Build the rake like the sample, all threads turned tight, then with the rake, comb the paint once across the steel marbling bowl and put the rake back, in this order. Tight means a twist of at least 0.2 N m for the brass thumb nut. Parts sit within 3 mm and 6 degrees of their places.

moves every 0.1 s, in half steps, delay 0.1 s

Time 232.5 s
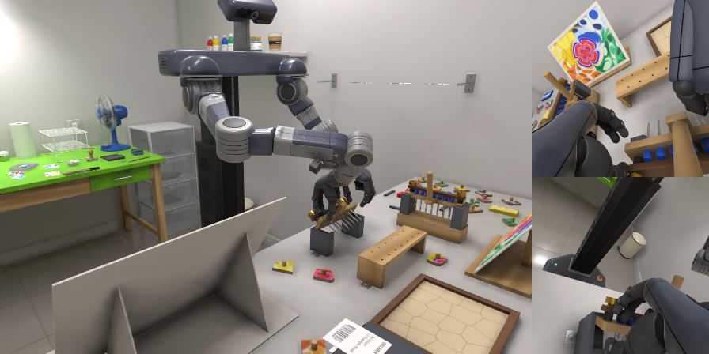C518 R539602474499600501464499593031t515524624i523571626m506568625r490540566l479539559e477546456 L568604501501600501413501549029t505474623i524430626m506430625r490460566l478461559e563587582

Rm501521504
Ri501505500m501522504
hold
Rm501521504
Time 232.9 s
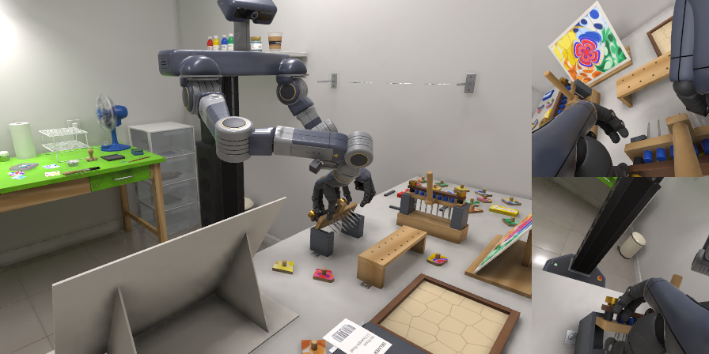C518 R539602474499600501464499593033t515524624i524573625m506569625r490540566l479539559e477546456 L568604501501600501413501549030t504475623i524430626m506430625r490460566l478461559e563587582

Ri501502501
Rm501521505
Ri500501501
Ri500501500m502522505 Lt532501501
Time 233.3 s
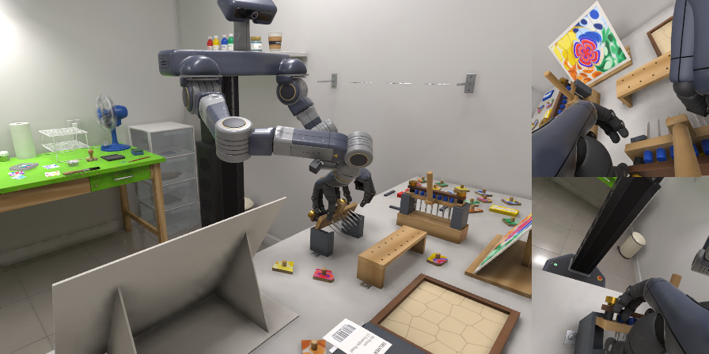C518 R539602474499600501464499593033t515523624i524573626m506569625r490540566l479539559e477546456 L568604501501600501413501549030t504475623i524430626m506430625r490460566l478461559e563586582

Ri500500499
hold
Ri500499500
Ri500498500 Lt532502500
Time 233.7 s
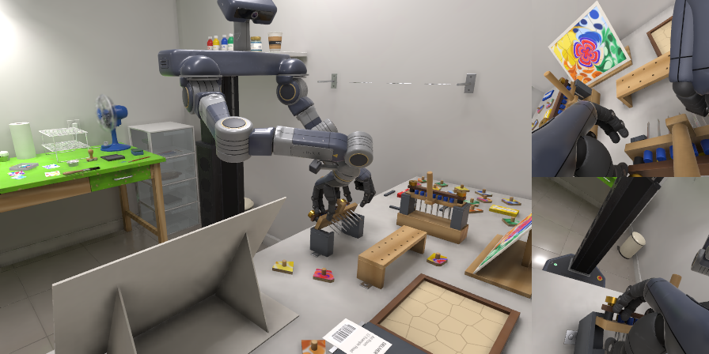C518 R539602474500600501464499593032t515523624i524572625m506569625r490540566l479539559e476546456 L568604501501600501413501549029t504474623i524430626m506430625r490460566l478461559e563586582

hold
Ri500498500
hold
Rm502523505
hold
L480504486
R492514503 L483504490
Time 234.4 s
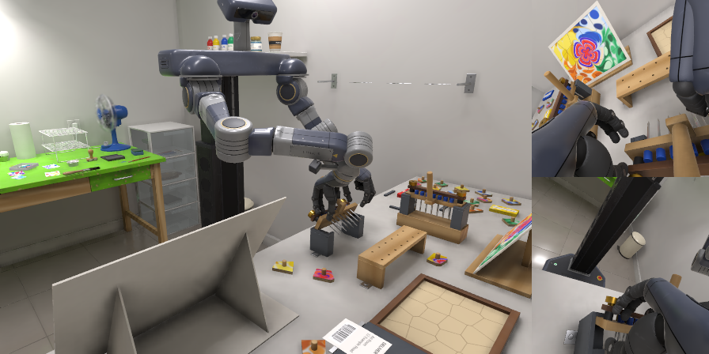C518 R539602474500600501464499593031t515523624i524570625m506569625r490540566l479539559e476546456 L568604501501600501413501549029t504474623i524430626m506430625r490460566l478461559e563587582

R493514501 L484502491t531503500
Rm500509501 L487502494t528503499
R499500497m499485497 L506502507t494501500
Rm498480496 L511502514t485500501m500501500
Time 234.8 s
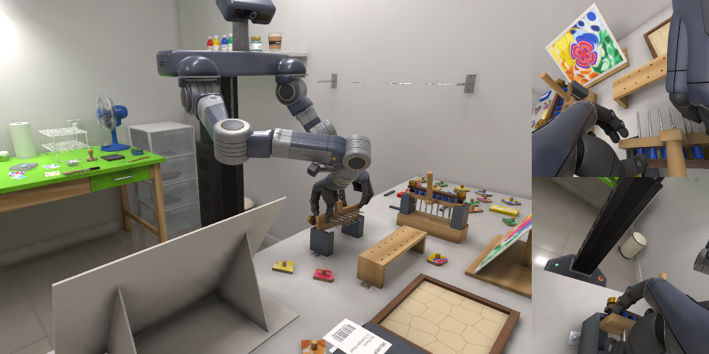C518 R537604474499600501464499593042t515523624i524570625m508590630r490540566l479539559e476546456 L566604500500600500413500549032t535477623i524430626m506430625r490460566l478461559e562587582

R503496503m499484496 L512500517t485500501
L512500517t489499500
Rm500496499 L510500516
L513500515
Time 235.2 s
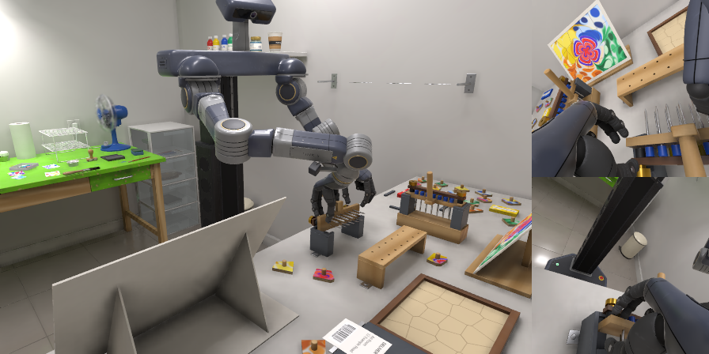C518 R538604474499600500464499593032t515524624i524570625m506571625r490540566l479539559e477546456 L569604504500600500413500549031t516476624i524430626m506430625r490460566l478461559e561588585

L513500515
Rm500498500
hold
L499500502
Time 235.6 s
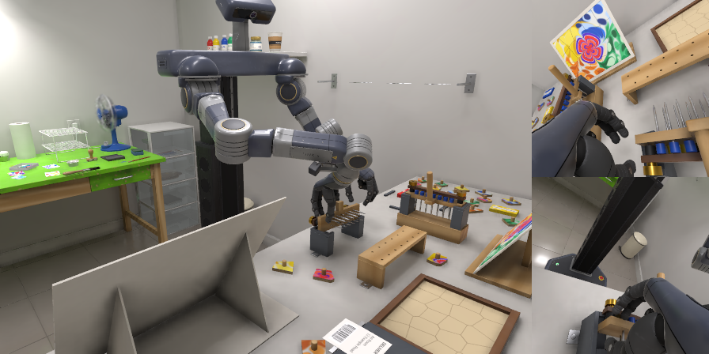C518 R538604474499600500464499593031t515524624i524570625m506570626r490540566l479539559e477546456 L571604505500600500413500549031t515476624i524430626m506430625r490460566l478461559e561588587

hold
hold
Rm500499499
hold
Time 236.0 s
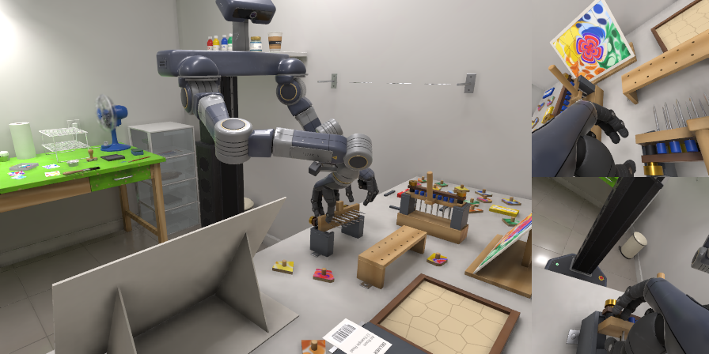C518 R538604474499600500464499593031t515524624i524570625m507570626r490540566l479539559e477546456 L571604505500600500413500549031t515476624i524430626m506430625r490460566l478461559e561588587

hold
hold
Rm499499500
hold
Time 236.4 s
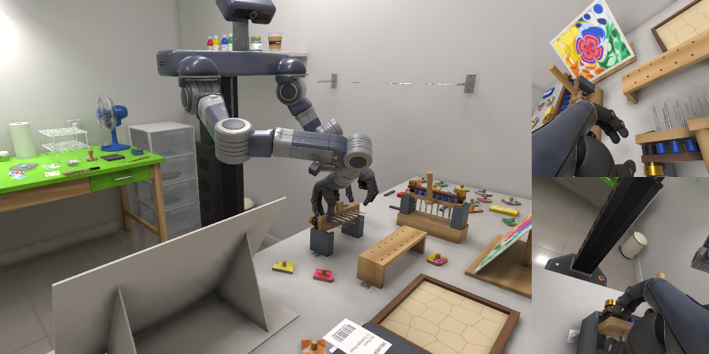C518 R538604474499600500464499593031t515524624i524570625m507570625r490540566l479539559e477546456 L571604505500600500413500549031t515476624i524430626m506430625r490460566l478461559e561588587

hold
hold
Rm500499500
hold
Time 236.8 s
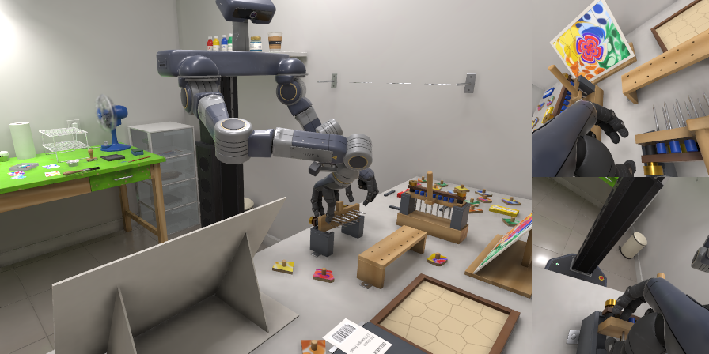C518 R538604474499600500464499593031t515524624i524570625m506570625r490540566l479539559e477546456 L571604505500600500413500549031t515476624i524430626m506430625r490460566l478461559e561588587

hold
Rm501499500
hold
hold
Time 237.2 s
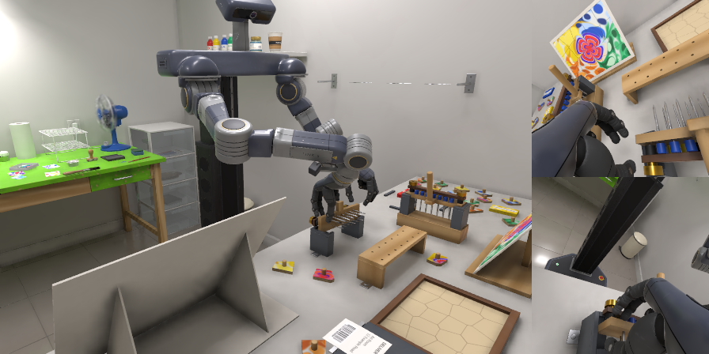C518 R538604474499600500464499593031t515524624i524570625m506569625r490540566l479539559e477546456 L571604505500600500413500549031t515476624i524430626m506430625r490460566l478461559e561588587

hold
hold
hold
Rm500500499
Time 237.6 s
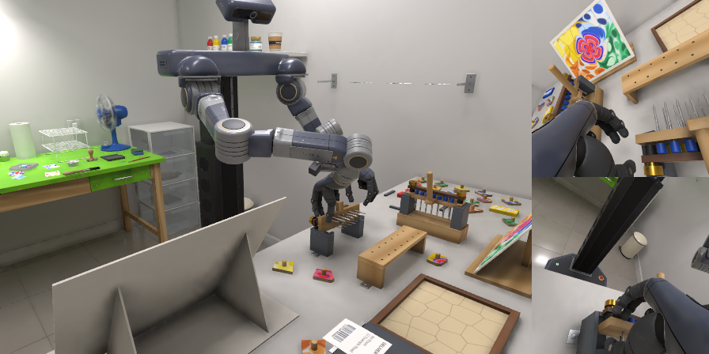C518 R538604474499600500464499593031t515524624i524570625m507569625r490540566l479539559e477546456 L571604505500600500413500549031t515476624i524430626m506430625r490460566l478461559e561588587

hold
hold
Rm499500500
hold
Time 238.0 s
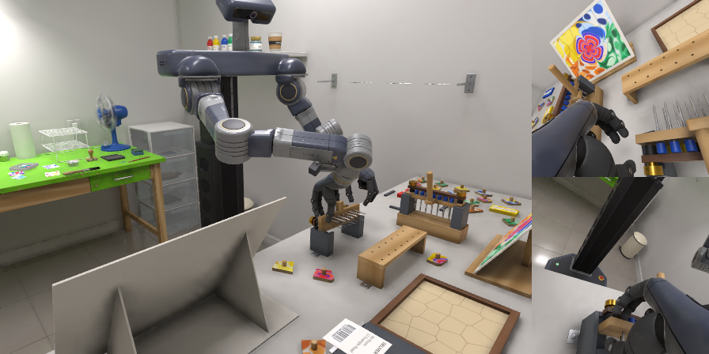C518 R538604474499600500464499593031t515524624i524570625m507570625r490540566l479539559e477546456 L571605505500600500413500549031t515476624i524430626m506430625r490460566l478461559e561588587

R499498502m500500501
hold
hold
hold
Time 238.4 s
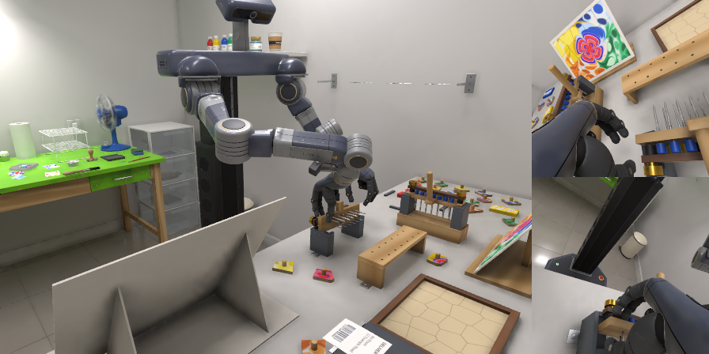C518 R538604474499600500464499593031t515524624i524570625m506570626r490540566l479539559e477546456 L571605505500600500413500549031t515476624i524430626m506430625r490460566l478461559e561588587

hold
hold
hold
hold
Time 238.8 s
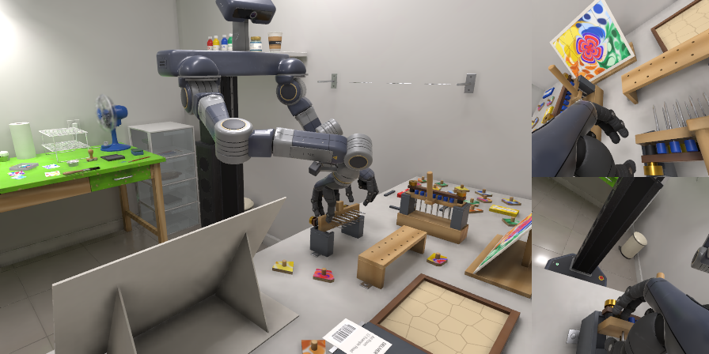C518 R538604474499600500464499593031t515524624i524570625m507570626r490540566l479539559e477546456 L571605505500600500413500549031t515476624i524430626m506430625r490460566l478461559e561588587

hold
hold
hold
hold
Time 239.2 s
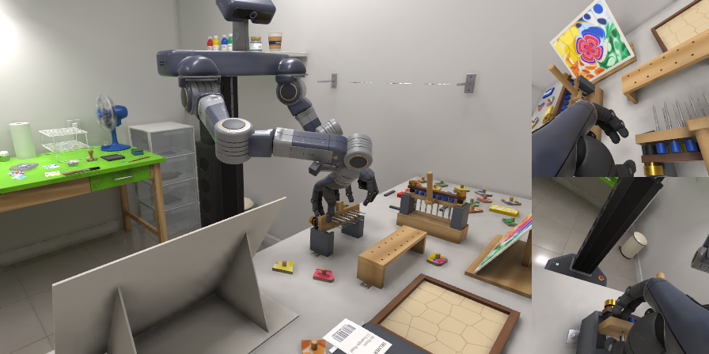C518 R538604474499600500464499593031t515524624i524570625m507570626r490540566l479539559e477546456 L571605505500600500413500549031t515476624i524430626m506430625r490460566l478461559e561588587

hold
hold
hold
hold
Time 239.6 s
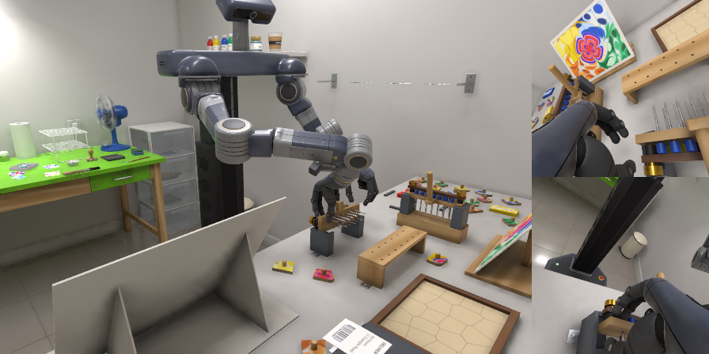C518 R538604474499600500464499593031t515524624i524570625m507570626r490540566l479539559e477546456 L571605505500600500413500549031t515476624i524430626m506430625r490460566l478461559e561588587

hold
hold
hold
hold
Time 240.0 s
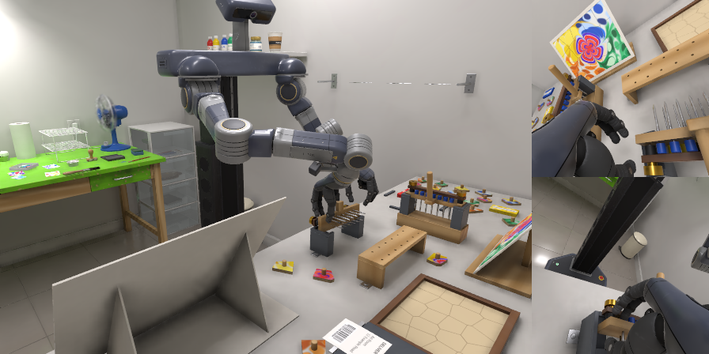C518 R538604474499600500464499593031t515524624i524570625m507570626r490540566l479539559e477546456 L571605505500600500413500549031t515476624i524430626m506430625r490460566l478461559e561588587

hold
hold
hold
hold
hold
